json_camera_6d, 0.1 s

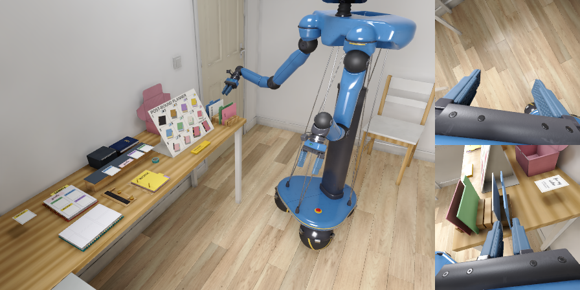R 57 -388 2168, -52 81 -28, -78 -30 55, 20. L 408 104 1318, -26 95 16, -36 -25 90, 94. Base. Camera 919, -4 -86 -51
{"right": {"position": [0.057, -0.388, 2.168], "rotation": [-0.365, -0.499, -0.786, -0.775, -0.304, 0.554], "gripper": 0.020}, "left": {"position": [0.408, 0.104, 1.318], "rotation": [-0.894, -0.180, -0.410, -0.362, -0.248, 0.899], "gripper": 0.094}, "base": [0.000, 0.000, 0.000]}

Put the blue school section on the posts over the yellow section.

{"right": {"position": [0.053, -0.382, 2.167], "rotation": [-0.367, -0.505, -0.781, -0.773, -0.301, 0.558], "gripper": 0.020}, "left": {"position": [0.408, 0.104, 1.318], "rotation": [-0.894, -0.179, -0.410, -0.362, -0.248, 0.898], "gripper": 0.094}, "base": [0.000, 0.000, 0.000]}
